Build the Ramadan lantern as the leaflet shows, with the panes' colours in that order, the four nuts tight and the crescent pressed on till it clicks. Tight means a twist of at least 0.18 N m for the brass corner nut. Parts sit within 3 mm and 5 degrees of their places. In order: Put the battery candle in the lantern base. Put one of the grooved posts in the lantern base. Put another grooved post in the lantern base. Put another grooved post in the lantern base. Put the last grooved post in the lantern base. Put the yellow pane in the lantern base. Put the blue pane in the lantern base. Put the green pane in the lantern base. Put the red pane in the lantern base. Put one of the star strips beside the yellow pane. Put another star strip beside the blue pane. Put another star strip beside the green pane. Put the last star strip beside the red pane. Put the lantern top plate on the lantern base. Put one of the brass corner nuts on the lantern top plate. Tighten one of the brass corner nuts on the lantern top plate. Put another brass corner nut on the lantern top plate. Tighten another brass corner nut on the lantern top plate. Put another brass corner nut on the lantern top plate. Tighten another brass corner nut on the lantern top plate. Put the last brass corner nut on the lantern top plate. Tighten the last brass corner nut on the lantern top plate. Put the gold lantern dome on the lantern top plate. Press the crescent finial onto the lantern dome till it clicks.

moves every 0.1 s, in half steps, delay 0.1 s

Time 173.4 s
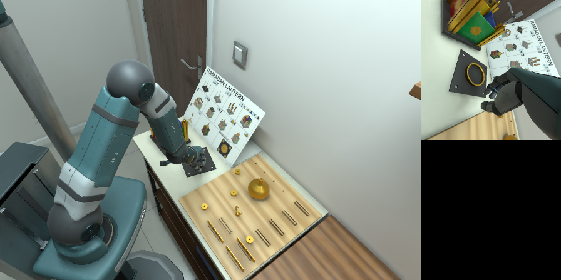C547 R500718410530595493524500597016t515531625i524562625m506562625e465583363

R501500498 B499500498
B497500490
B494500477
R501500498 B490500463
B486501451
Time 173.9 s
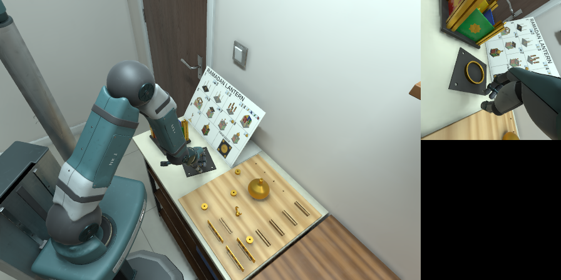C547 R502718408530595492527500596016t515531625i524562625m506562625e465583362

R500500497500502500500 B483501440
B482501432
B480501426
B478502421
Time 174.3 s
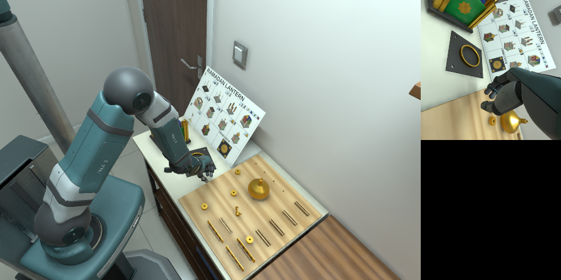C547 R509718395528595487542500591016t515531625i524562625m506562625e465583355

R500498500 B477502418
R500498500 B477502418
R501500498 B478502420
B479502424
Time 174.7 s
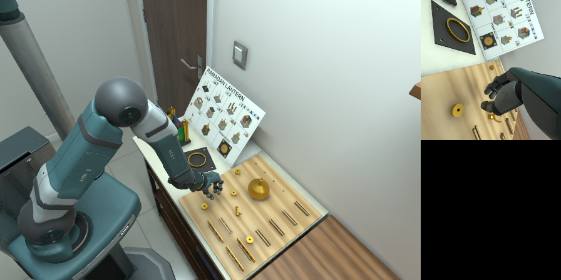C547 R515718374525595481562500578016t515531625i524562625m506562625e463583346

B480502429
B482501438
B485501448
R502500501500500500500 B489501458
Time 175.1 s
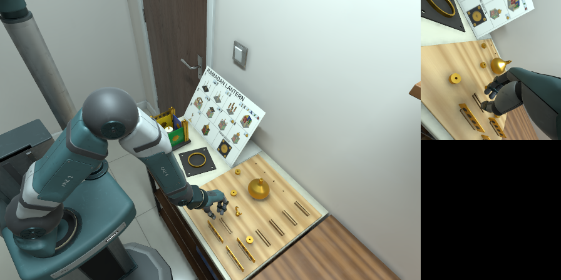C547 R516718355520595476577500564016t515531625i524562625m506562625e460583338

B492501469
R500500500 B495500483
R499500502
hold
